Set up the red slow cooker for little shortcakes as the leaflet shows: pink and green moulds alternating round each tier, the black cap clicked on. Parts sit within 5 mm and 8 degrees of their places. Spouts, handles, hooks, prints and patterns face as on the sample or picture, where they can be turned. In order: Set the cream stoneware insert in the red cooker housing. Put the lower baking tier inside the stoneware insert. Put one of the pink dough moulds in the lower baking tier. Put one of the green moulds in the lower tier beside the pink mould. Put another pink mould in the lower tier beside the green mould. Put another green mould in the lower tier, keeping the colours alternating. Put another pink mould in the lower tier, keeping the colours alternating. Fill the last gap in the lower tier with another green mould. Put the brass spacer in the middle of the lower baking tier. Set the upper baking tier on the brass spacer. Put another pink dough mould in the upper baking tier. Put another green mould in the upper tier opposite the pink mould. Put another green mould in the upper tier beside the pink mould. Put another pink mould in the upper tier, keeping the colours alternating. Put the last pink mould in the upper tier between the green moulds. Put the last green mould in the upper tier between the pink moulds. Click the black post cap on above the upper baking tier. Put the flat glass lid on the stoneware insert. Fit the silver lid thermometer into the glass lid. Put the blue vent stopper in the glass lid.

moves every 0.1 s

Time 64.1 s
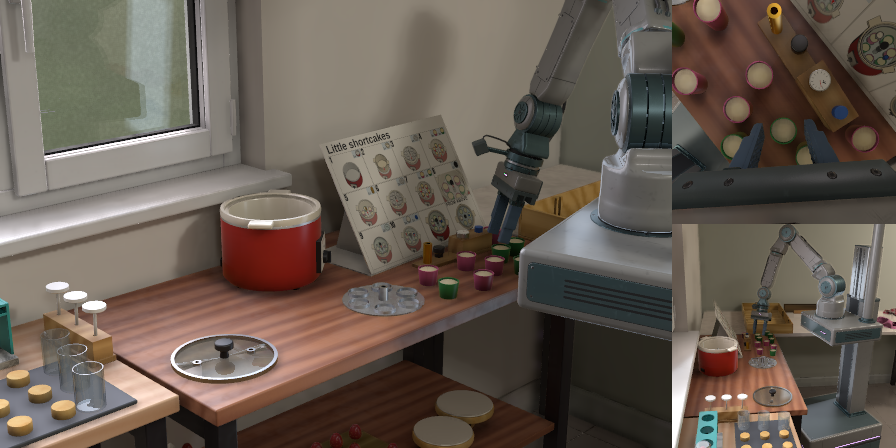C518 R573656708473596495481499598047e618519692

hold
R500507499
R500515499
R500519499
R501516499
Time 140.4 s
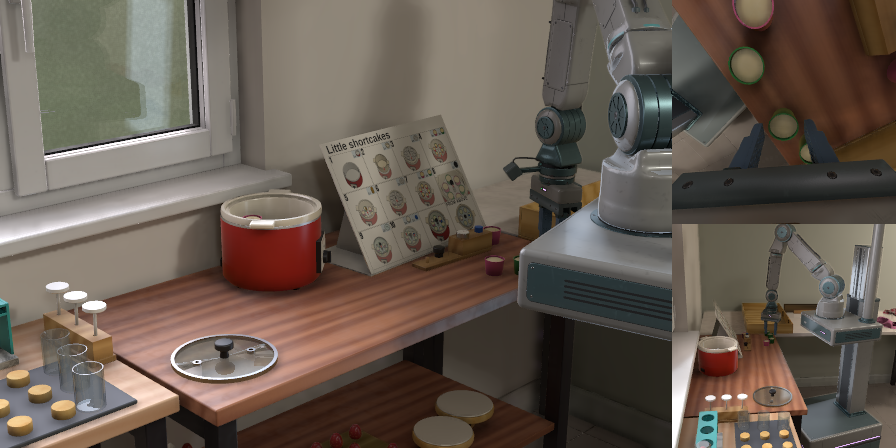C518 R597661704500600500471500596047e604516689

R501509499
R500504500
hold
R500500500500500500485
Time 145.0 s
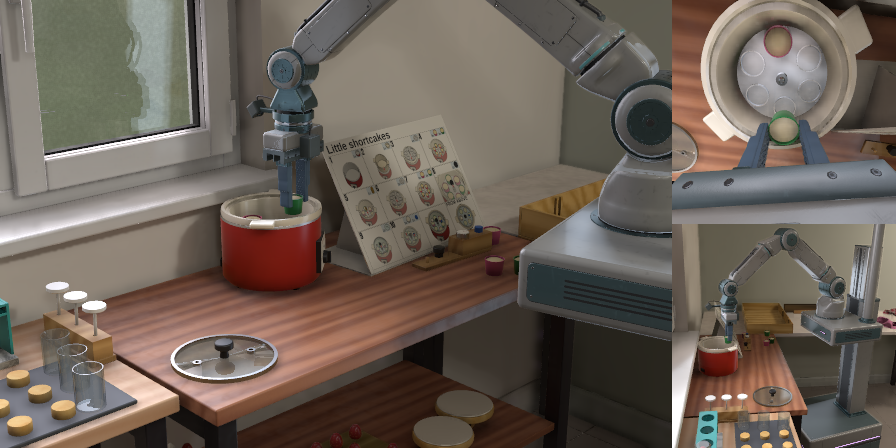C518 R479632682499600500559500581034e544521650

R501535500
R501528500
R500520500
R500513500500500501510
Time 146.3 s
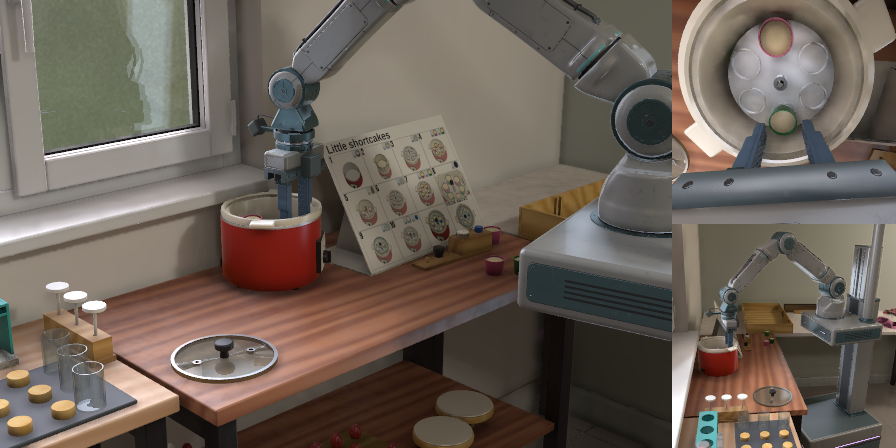C518 R479637682499600500558501582046e542525652

R508468508500495500500
R520473512500491500500
R536483517500487500500
R549492518499484500500
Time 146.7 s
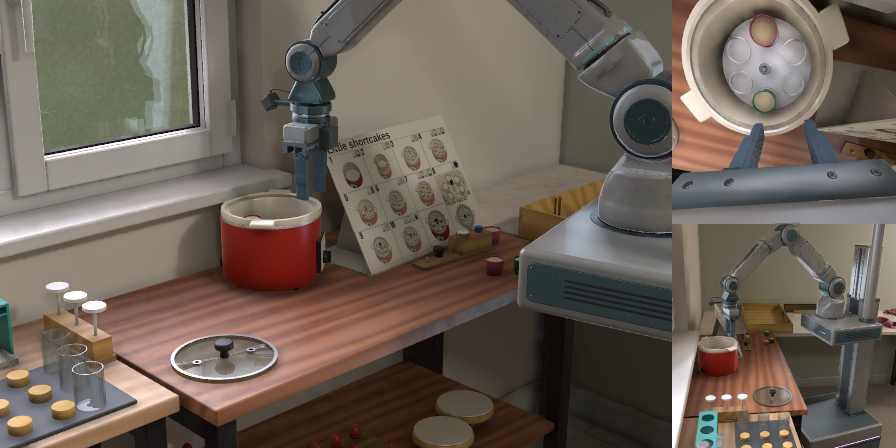C518 R489627687499600500546500589047e550517653

R556501518499483500500
R557506516500482500500
R557510515500482500500
R556511514500482499500
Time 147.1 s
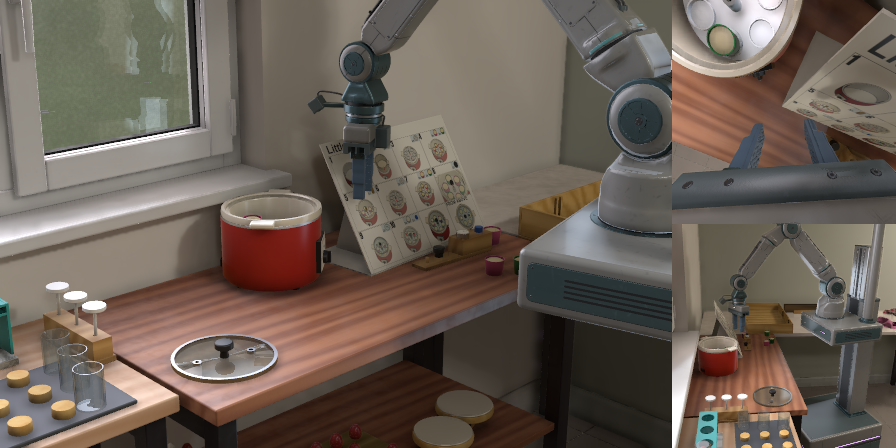C518 R512630693498600500523501597047e563509659

R556513514500483499500
R555515513500483500500
R556516512500483500500
R556516513500482500500
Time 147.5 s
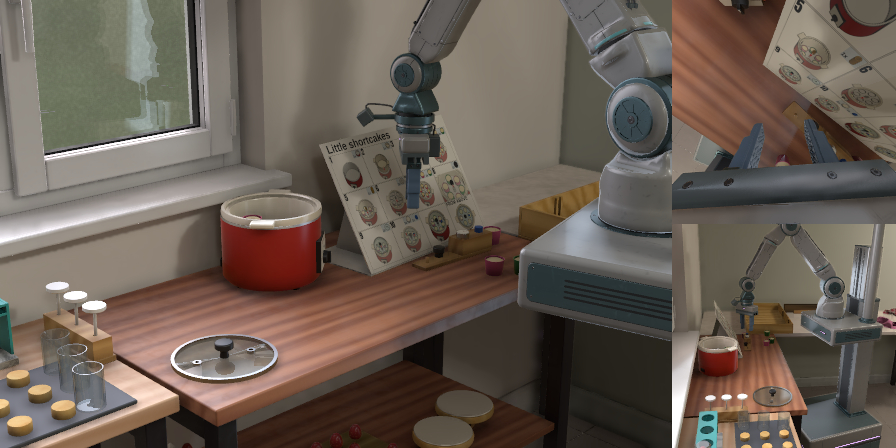C518 R534636698499600500499500600047e573507665

R556516513500482499500
R556517513500482500500
R556518513500482500500
R556518513500483500500
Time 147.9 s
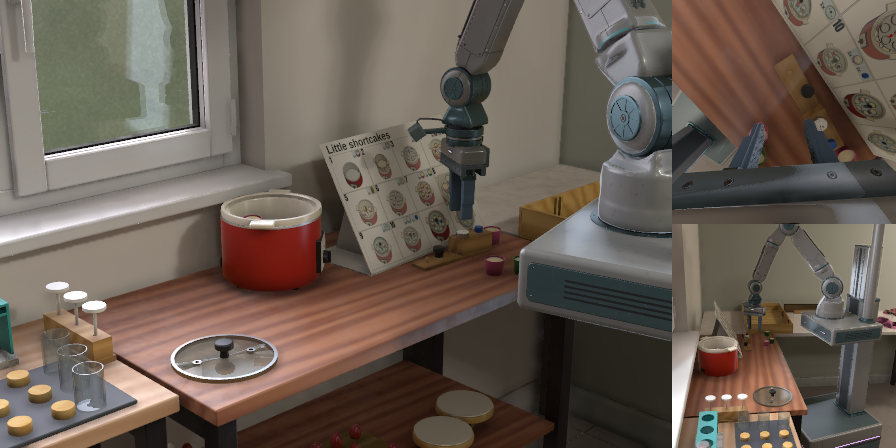C518 R557643703499600499474500597047e584507673

R555517513500483499500
R555517513500483500500
R555518513500482500500
R554518513500482500500
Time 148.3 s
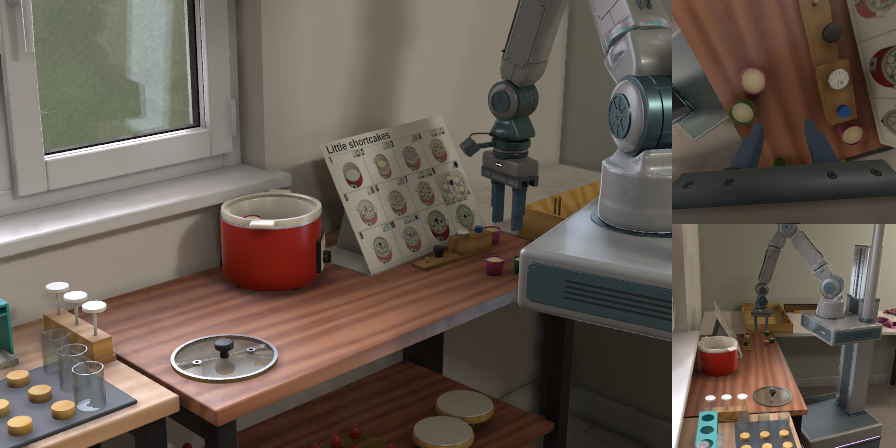C518 R579650707500600499452501588047e597510681

R552517513500483499500
R547514512500485500500
R535511509500489500500
R522507506500493500500
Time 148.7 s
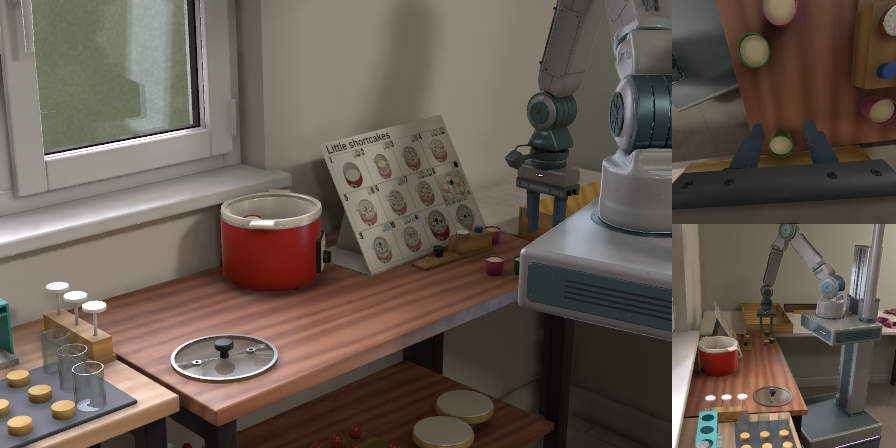C518 R596656711500600499436501577047e610514687

R510503503
hold
hold
hold
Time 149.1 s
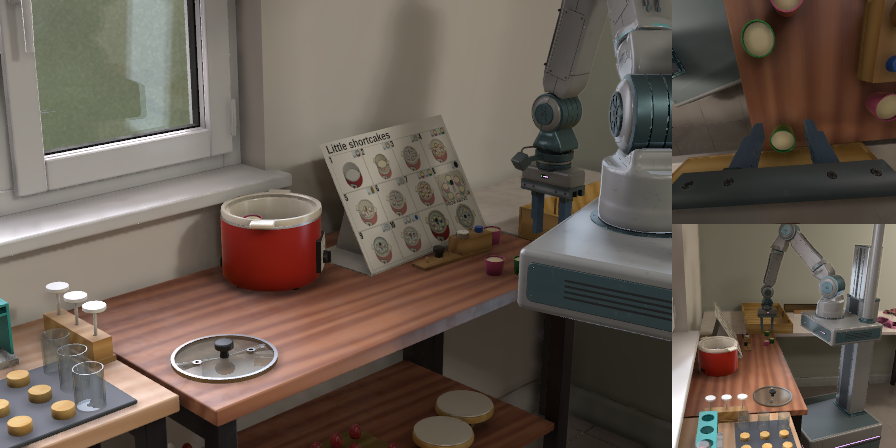C518 R598656711501600499435501576047e612515688

R504502503501500500500
R509506505
R513511508501499500500
R513514508501499501500
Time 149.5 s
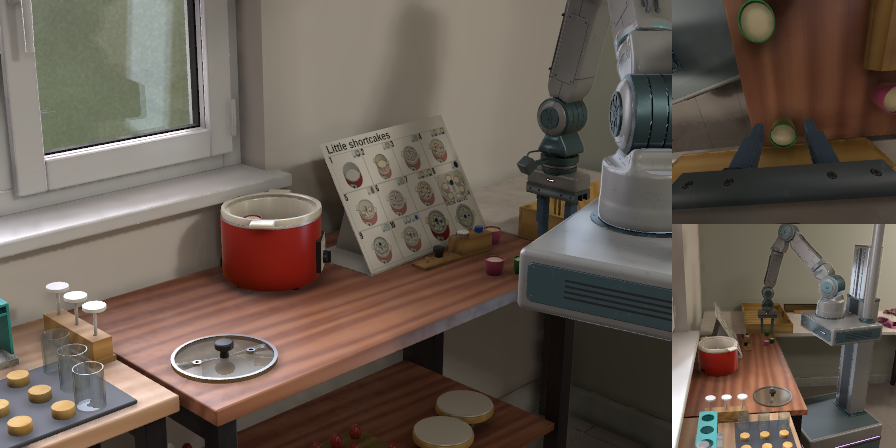C518 R601659714501600500434500575047e613516690

R509514506
R505512503
hold
R500503499
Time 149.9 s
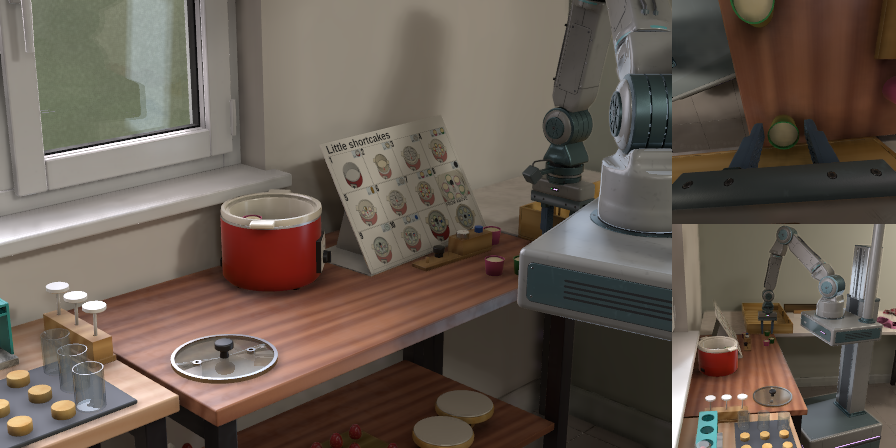C518 R603663715500600500434499575047e614520693

R500500499
R499500499500500500485
hold
R500500500
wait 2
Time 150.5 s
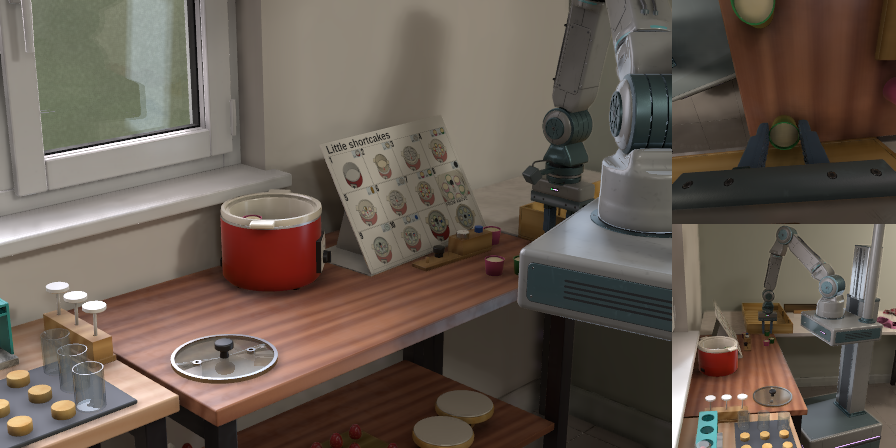C518 R603663715500600501434499575034e614520693

hold
R500494500
R499487500
R496480499
R490476497
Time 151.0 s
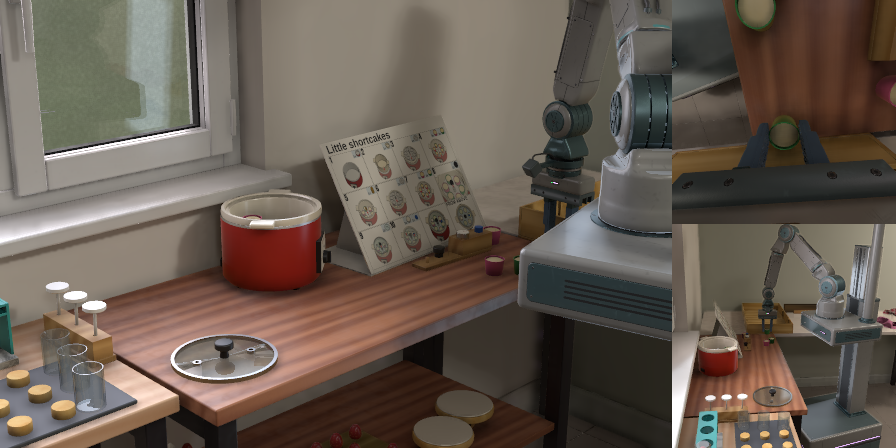C518 R603660715500600501434499575034e616517690

R477473494500501500500e489479481
R465471491500502500500
R453472489499503500500
R449476488499503500500
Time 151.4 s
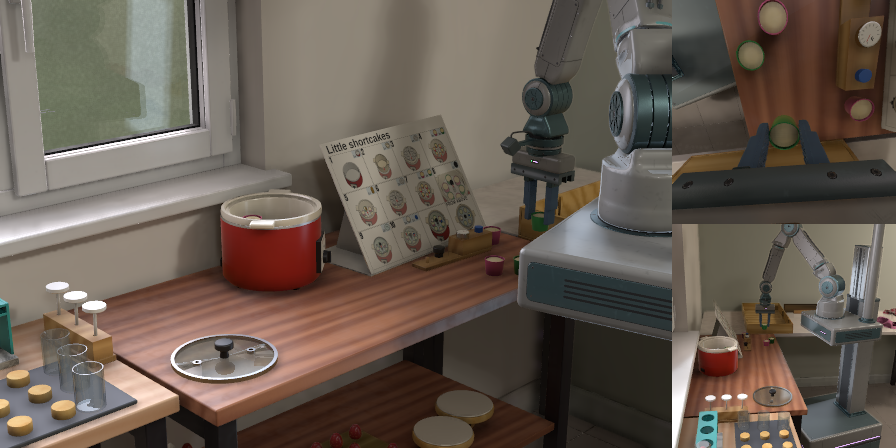C518 R593649712500600501436499576034e609509682

R447479488500503500500
R446481487500503500500
R446482487500504500500
R446484487500504500500
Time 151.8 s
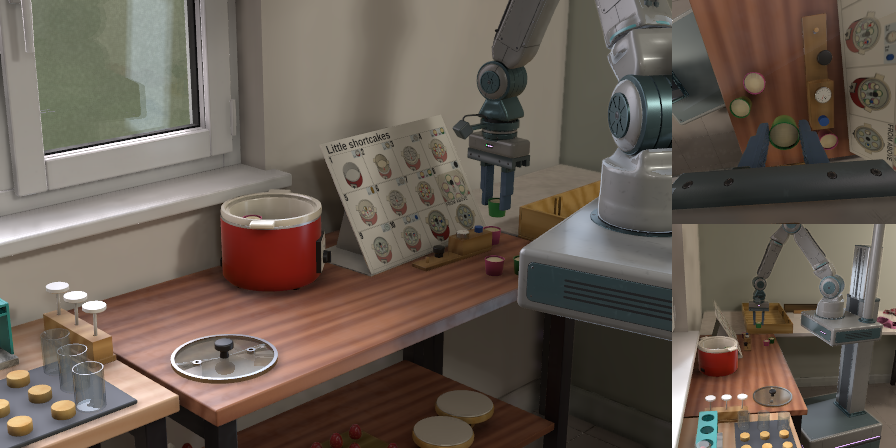C518 R569640707500600500440500580034e598505676

R446485488500503500500
R445486487500503500500
R445487488500503500500
R444487487500503500500
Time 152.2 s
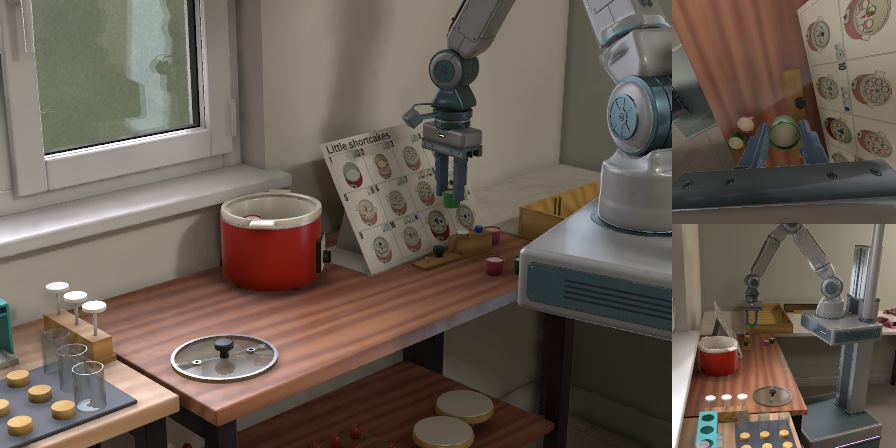C518 R547634703500600501444500583034e587504671

R443488487500503500500
R444489487500503500500
R444490487500503500500
R444490488500503500500
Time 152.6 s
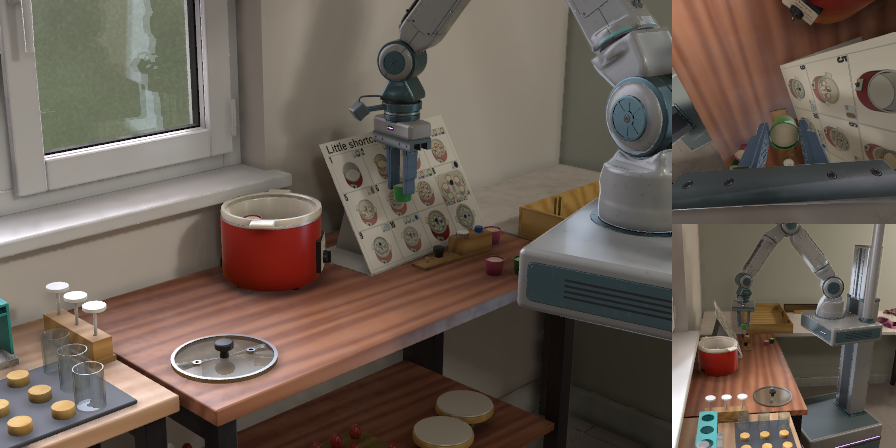C518 R524629698500600501447500585034e576507668

R443491487500504501500
R444492487500504501500
R445493487500503500500
R445494488500503500500
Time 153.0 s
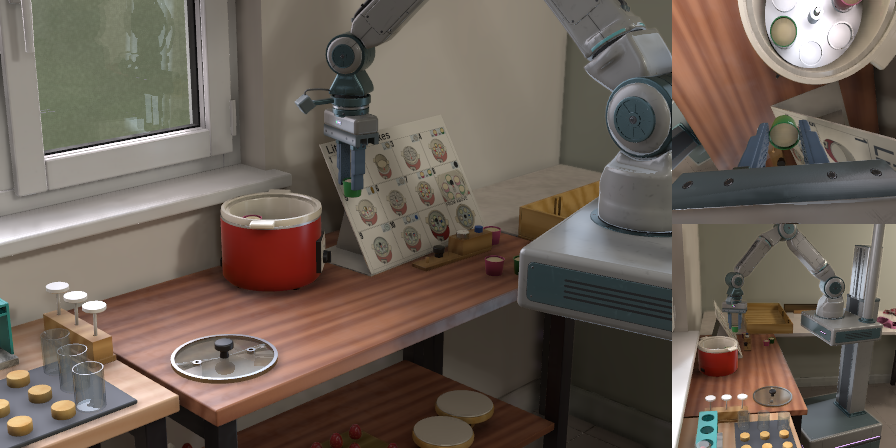C518 R501626693500600500451500587034e564513666

R444496488500503500500
R443497487500503501500
R443499487500503501500
R444500487500503500500
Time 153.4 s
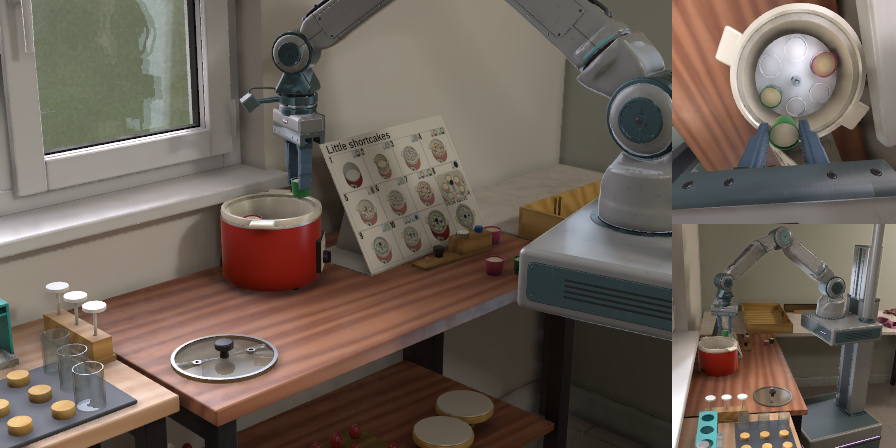C518 R479624689500600500455500589034e551523664

R447502488500503500500
R452503489500503500500
R465503492
R478502495500501501500
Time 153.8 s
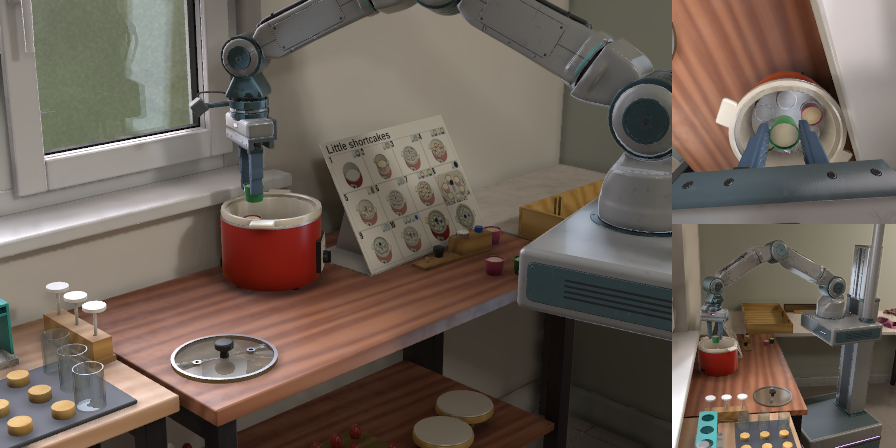C518 R461625685501600500458500591034e538537660

R491500499500501501500
hold
hold
hold
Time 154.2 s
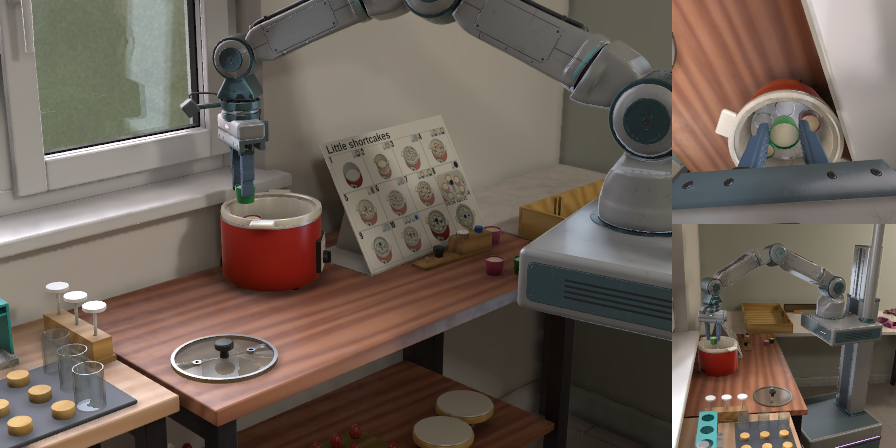C518 R457626684500600500459500591034e537539660

R500505500
R500513501
R500526500
R501535500
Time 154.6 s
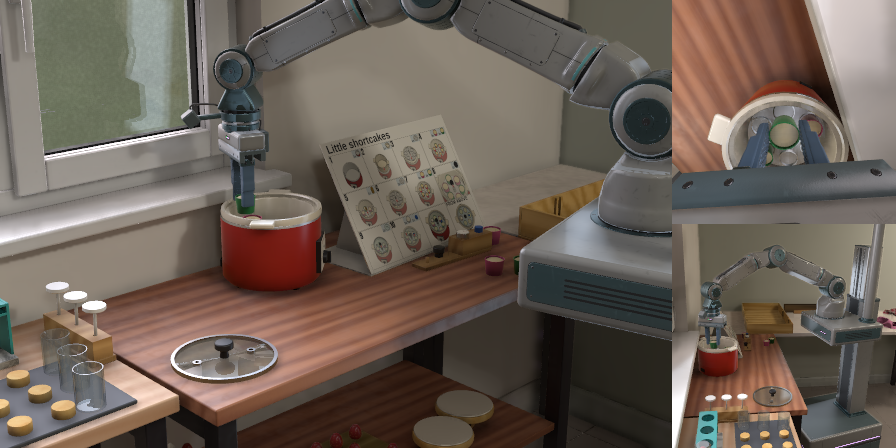C518 R457632684500600500459500591034e536541660

R501536499
R500529500
R500520500
R500513500500500500508
